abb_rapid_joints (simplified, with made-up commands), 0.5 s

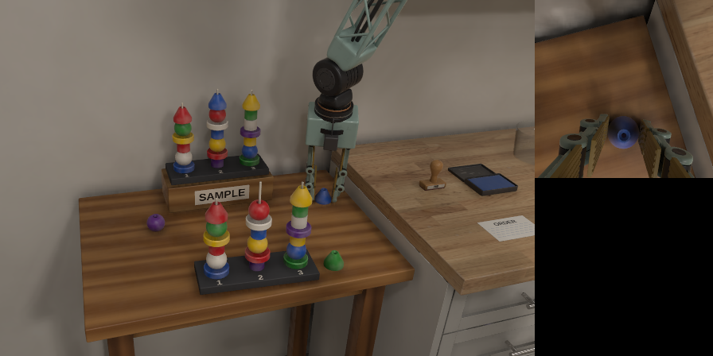R joints -14 58 92 -16 23 52, 907 174 30, 16 -7 -99, -41 -91 0, 44. Torso joints 253. Base. Camera -197 729 720, 83 -30 -47, -31 -95 5
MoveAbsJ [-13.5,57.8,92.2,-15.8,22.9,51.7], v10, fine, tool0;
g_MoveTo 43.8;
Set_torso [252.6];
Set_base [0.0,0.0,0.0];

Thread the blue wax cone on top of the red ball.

MoveAbsJ [-15.4,52.5,95.5,-15.0,24.7,52.1], v150, fine, tool0;
g_MoveTo 36.2;
